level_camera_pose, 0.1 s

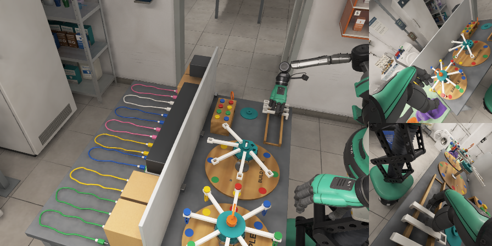R 468 993 1138, -1 100 1, -29 0 -96, 21, tips 15 29 125, 23 65 125, 6 65 126, -10 40 66, -21 40 59. L 303 606 362, 0 100 0, 79 0 -61, 46, tips 15 -16 125, 21 -77 126, 4 -77 125, -12 -78 122, -28 -80 109. Base. Camera 1023, 0 68 73, 100 1 0
R617748534499600501471500404021t500500500i500500500m500500500r500500500l500500500 L576651340500600500579500439046t500500500i500500500m500500500r500500500l500500500 B500500500

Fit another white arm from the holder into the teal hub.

R617748534499600501471500404020t500502500i500499500m500498500 Lm500501500l500499500
